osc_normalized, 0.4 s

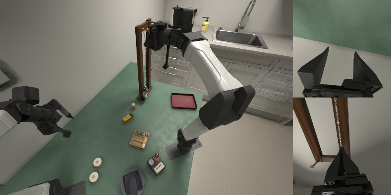R 453 -233 1201, 83 54 -14, -56 82 -9, 2. L 331 233 938, 47 -11 -88, -41 85 -33, 75. Camera -86 -29 1445, 63 -24 -73, -36 -93 0

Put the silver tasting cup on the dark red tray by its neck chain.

[-0.131, -0.115, 0.046, -0.004, -0.052, 0.011, 1.00, 0.000, 0.000, 0.000, 0.000, 0.000, 0.000, -1.00]
